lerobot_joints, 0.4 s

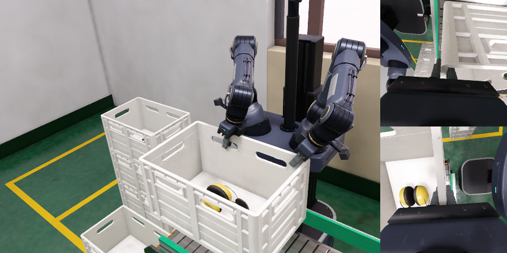R joints -56 47 -29 72 -11 86 124, 460 2 969, 0 -32 -95, -100 0 0, 12. L joints -3 19 -24 83 19 84 66, 459 277 995, 1 -53 -85, 100 0 1, 12. Torso joints 419. Camera 1352 715 1681, -62 -62 -48, -67 74 -10
{"right_j1.pos": -56.3, "right_j2.pos": 47.2, "right_j3.pos": -29.5, "right_j4.pos": 72.0, "right_j5.pos": -11.4, "right_j6.pos": 86.2, "right_j7.pos": 124.2, "right_grip.pos": 11, "left_j1.pos": -3.0, "left_j2.pos": 18.5, "left_j3.pos": -24.3, "left_j4.pos": 82.6, "left_j5.pos": 18.9, "left_j6.pos": 84.3, "left_j7.pos": 66.4, "left_grip.pos": 11, "t1.pos": 419.0}

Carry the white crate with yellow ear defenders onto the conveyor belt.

{"right_j1.pos": -58.6, "right_j2.pos": 59.2, "right_j3.pos": -26.7, "right_j4.pos": 61.5, "right_j5.pos": -7.6, "right_j6.pos": 86.3, "right_j7.pos": 131.5, "right_grip.pos": 0, "left_j1.pos": 9.6, "left_j2.pos": 24.3, "left_j3.pos": -26.8, "left_j4.pos": 76.9, "left_j5.pos": 21.9, "left_j6.pos": 86.1, "left_j7.pos": 51.7, "left_grip.pos": 0, "t1.pos": 419.6}
